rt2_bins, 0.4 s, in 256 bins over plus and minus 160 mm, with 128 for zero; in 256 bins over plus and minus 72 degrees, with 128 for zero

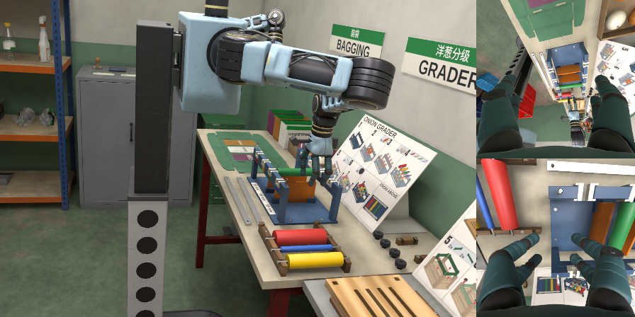R 363 -76 156, 0 5 -100, -3 100 5, 46, tips 19 -31 131, 19 31 131, -19 31 131, -19 -31 131. L 334 369 360, -8 -39 -92, 98 -21 0, 112, tips 19 66 131, 19 -66 131, -19 -66 131, -19 66 131. Base. Camera -126 -1148 620, 22 91 -35, 98 -20 10

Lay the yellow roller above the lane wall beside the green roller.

0 106 48 108 131 128 128 150 128 128 128 128 128 128 128 128 128 128 128 128 128 128 128 128 128 128 0 128 128 128 128 128 128 128 128 128 128 128 128 128 128 128
